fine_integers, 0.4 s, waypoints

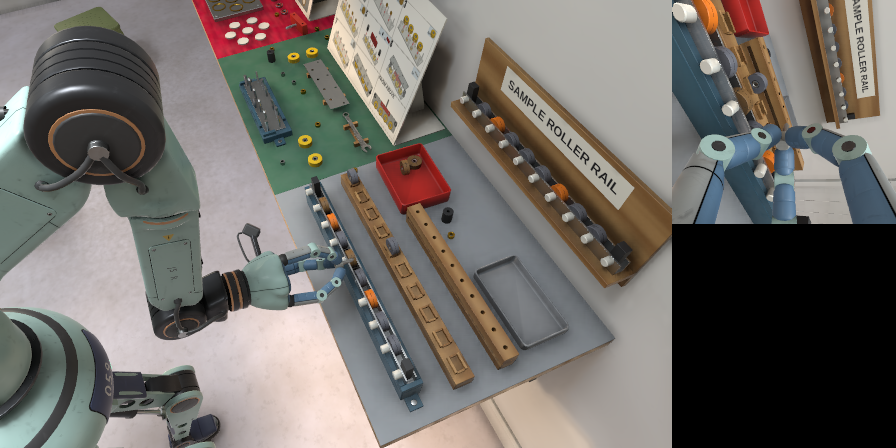R 480 -28 117, 97 1 -25, 18 -74 65, 7, tips 0 -11 147, 8 5 145, -12 7 147. Base. Camera 363 -402 778, 19 55 -81, 92 -39 -5
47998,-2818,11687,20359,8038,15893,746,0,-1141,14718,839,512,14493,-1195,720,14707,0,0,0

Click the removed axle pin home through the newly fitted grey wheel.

46164,-3834,6369,20877,5429,17762,0,0,-142,14218,-62,112,13992,104,-181,13907,9,6,2
